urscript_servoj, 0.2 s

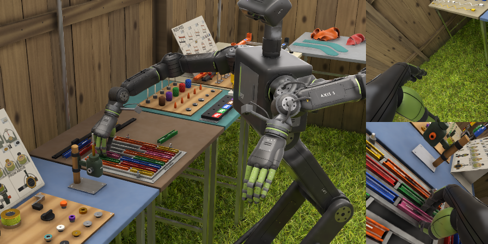R joints 69 51 -84 81 89 -41 -26, 570 -252 831, 7 -6 -100, 67 75 0, 15, tips 14 32 125, 24 62 126, 6 62 125, -10 43 56, -22 42 51. L joints 48 129 -51 127 81 -55 58, 291 529 1058, 0 0 -100, -76 -65 0, 96, tips 15 12 123, 21 -106 124, 4 -106 125, -13 -107 122, -28 -104 102. Torso joints 411. Base. Camera 834 1650 1753, -27 -88 -39, -96 28 1
servoj([1.2017, 0.8943, -1.4640, 1.4078, 1.5542, -0.7195, -0.4465]) # right
rq_move(215) # right
set_thumb([0.014, 0.032, 0.125]) # right
set_index([0.024, 0.062, 0.126]) # right
set_middle([0.006, 0.062, 0.125]) # right
set_ring([-0.010, 0.043, 0.056]) # right
set_little([-0.022, 0.042, 0.051]) # right
servoj([0.8385, 2.2445, -0.8844, 2.2115, 1.4120, -0.9587, 1.0191]) # left
rq_move(0) # left
set_thumb([0.015, 0.012, 0.123]) # left
set_index([0.021, -0.106, 0.124]) # left
set_middle([0.004, -0.106, 0.125]) # left
set_ring([-0.013, -0.107, 0.122]) # left
set_little([-0.028, -0.104, 0.102]) # left
set_torso([0.411])
set_base([0.000, 0.000, 0.0000])

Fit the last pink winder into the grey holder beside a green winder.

servoj([1.2015, 0.8950, -1.4646, 1.4097, 1.5538, -0.7201, -0.4461]) # right
rq_move(207) # right
set_thumb([0.014, 0.031, 0.124]) # right
set_index([0.024, 0.063, 0.125]) # right
set_middle([0.006, 0.063, 0.125]) # right
set_ring([-0.010, 0.042, 0.056]) # right
set_little([-0.021, 0.041, 0.052]) # right
set_base([0.000, 0.000, -0.0001])
